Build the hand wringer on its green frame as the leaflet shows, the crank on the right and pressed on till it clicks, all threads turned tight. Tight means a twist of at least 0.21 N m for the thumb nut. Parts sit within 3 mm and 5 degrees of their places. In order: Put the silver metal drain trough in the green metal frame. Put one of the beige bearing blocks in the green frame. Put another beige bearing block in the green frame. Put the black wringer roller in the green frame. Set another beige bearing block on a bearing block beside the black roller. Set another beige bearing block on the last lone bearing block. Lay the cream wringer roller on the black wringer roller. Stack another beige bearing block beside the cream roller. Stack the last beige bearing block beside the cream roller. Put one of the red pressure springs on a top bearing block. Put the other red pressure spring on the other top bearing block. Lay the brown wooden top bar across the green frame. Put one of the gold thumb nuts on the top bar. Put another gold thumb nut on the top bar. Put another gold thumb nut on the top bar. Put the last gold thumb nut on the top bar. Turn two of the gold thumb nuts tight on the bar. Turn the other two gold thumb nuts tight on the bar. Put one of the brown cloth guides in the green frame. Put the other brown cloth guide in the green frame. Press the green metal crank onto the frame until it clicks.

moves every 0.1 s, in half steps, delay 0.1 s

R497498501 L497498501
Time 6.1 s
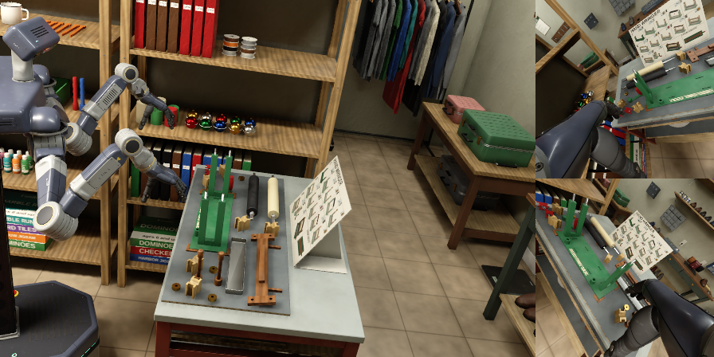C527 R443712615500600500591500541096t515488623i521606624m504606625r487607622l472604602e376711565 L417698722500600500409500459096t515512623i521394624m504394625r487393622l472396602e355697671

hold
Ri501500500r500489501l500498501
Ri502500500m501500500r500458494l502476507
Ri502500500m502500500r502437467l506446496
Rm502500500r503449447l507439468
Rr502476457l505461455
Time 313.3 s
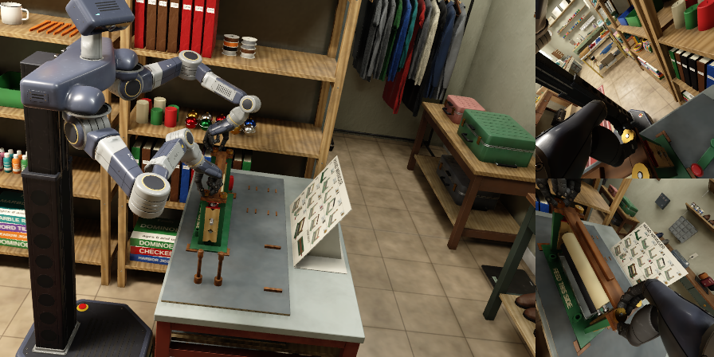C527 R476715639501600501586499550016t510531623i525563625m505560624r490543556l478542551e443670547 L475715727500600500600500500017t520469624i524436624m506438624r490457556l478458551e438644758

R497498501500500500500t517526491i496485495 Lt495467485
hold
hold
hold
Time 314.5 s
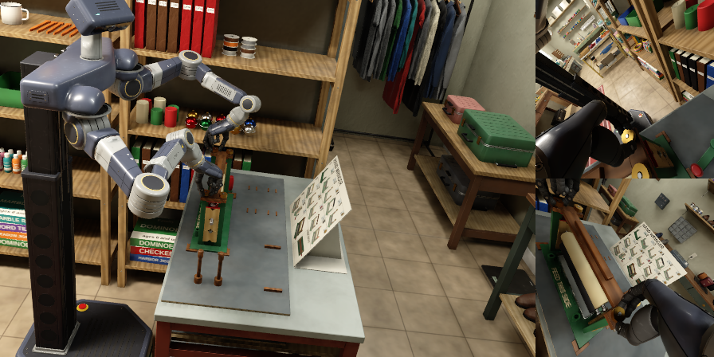C527 R476715639501600501586499550019t511528624i523566626m505558623r490543556l478542551e443670546 L475715727500600500600500500018t518469624i523436625m506437625r490457556l478458551e438644758

Rt502497500i500504500m500504500
Rt504494500i500506500m500511502r500499502l500500502 Lt494468486m499514494
Rt504494500i501503500m501513502r500498506l500499504
Rt502496500m501512502r500499505l501497504
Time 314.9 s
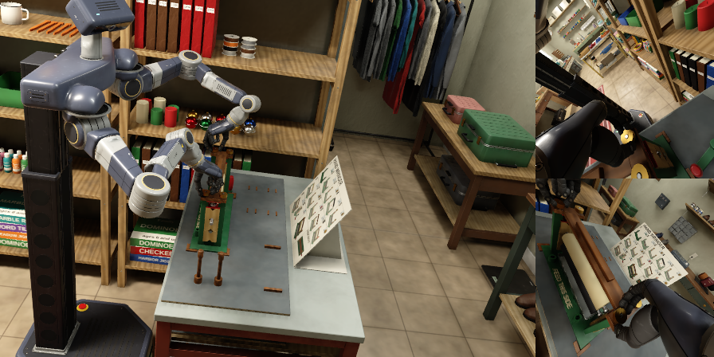C527 R476715639501600501586499551032t515522624i523571626m505568624r490542558l478541553e443670547 L475715727500600500600500500018t517470624i523437625m505437625r490457556l478458551e438644758

Rt500499500m501504501r500499503l501498505
Rt500501500r500498503l500500503 Lt497474490i499511496m500511495
Rr500498503l500500503 Lt497490497i500504499m500505498
Rt500501500m500499500r500499503 Lt500501500i500499500m500499500
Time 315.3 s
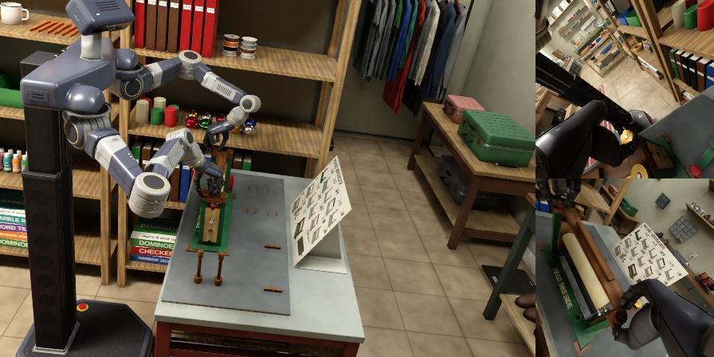C527 R475715639501600501586499551035t515522624i524571626m506572625r490539564l478539558e443670547 L475715727500600500600500500019t517471624i524437625m505437625r490457556l478458551e438644758

Lt500502500i499498500m500498500
Rr500501501l501500501 Lt500502500i499497500m500497500
Rr500501501 Lt499503500i500496500m500496500
Rr500501501 Lt498505499i501495500m501495500r500501502l500500502
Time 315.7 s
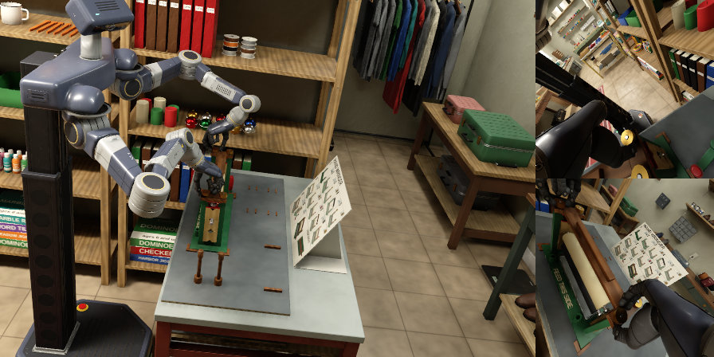C527 R475715639501600501586499551034t515522624i524571626m506571625r490540565l479539559e443670547 L475715727500600500600500500026t517475624i523433625m505433625r490457556l478458551e438644758

Lt497505500r500502506l500502505
Rr500500501 Lt498502500i500498501r500502504l500501503
Li500499501m501499501r500503504l501502505
Lr500502504
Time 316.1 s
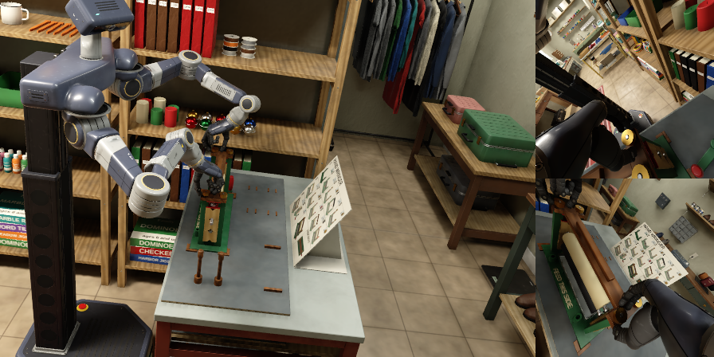C527 R475715639501600501586499550034t515522624i524571626m506571625r490540566l479539559e443670547 L475715727500600500600500500033t515478624i524430626m506430625r490460562l478460557e438644758

L498498499500492500500m500499500
L498498499500482500500l500500502
L498500499500472500500r500499502
L498500499500464500500
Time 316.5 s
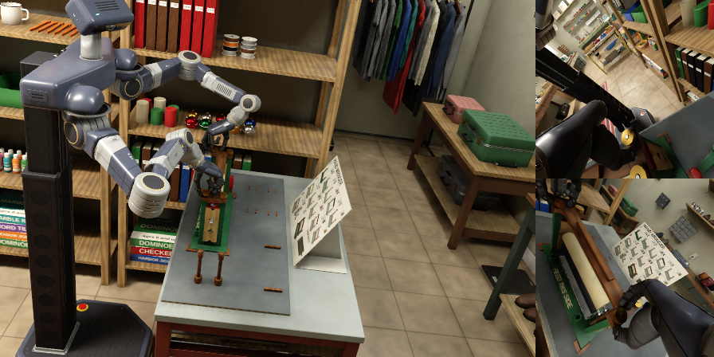C527 R475715639501600501586499550034t515522624i524571626m506571625r490540566l479539559e443670547 L475715727500600500599500516033t515477624i524430626m506429625r490460565l478461559e437645759

L498498499500460500500e488504510
L496498500500458500500
L497498501501456498500
L498498499500456500500e479504514
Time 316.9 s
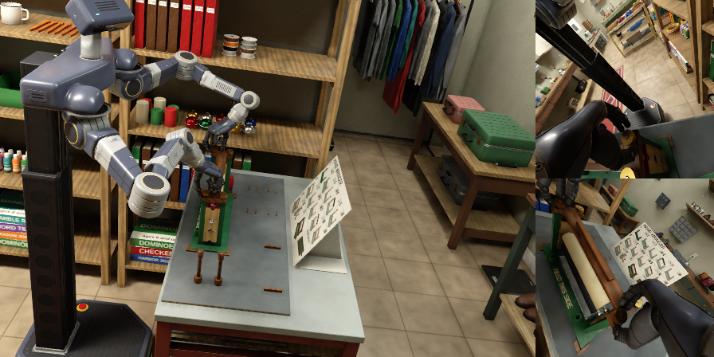C527 R475715639501600501586499551034t515522624i524571626m506571625r490540566l479539559e443670547 L475715727500600501590500544033t515477624i524430626m506429625r490460566l478461559e433647762

L498498499500460500500
L498498499500464500500
L497498496498474499500
L496500498498482499500
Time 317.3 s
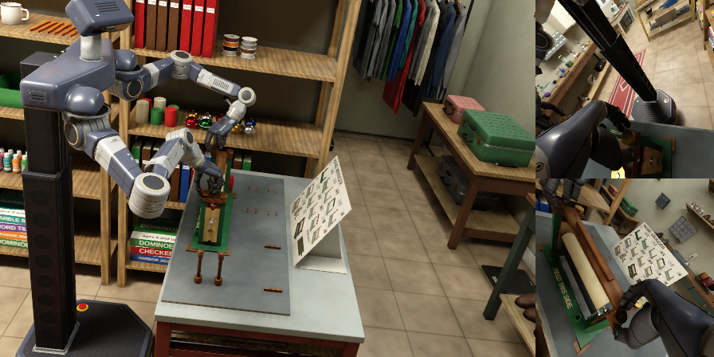C527 R476715639501600501586499551034t515522624i524571626m506571625r490540566l479539559e443670547 L475714727500600500575500566033t515477624i524430626m506429625r490460566l478461559e428648765

hold
L498498499500498500500
Lt500497500i500504500m500503500
Lt500489500i500506500m500511500
